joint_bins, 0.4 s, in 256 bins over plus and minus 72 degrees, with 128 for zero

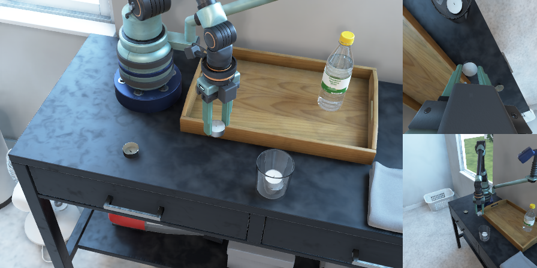R joints -50 1 135 43 0, 190 227 879, 1 1 -100, 77 -64 0, 37. Camera 946 378 1673, -66 -16 -73, -25 97 1

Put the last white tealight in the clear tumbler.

120 152 90 142 128 98
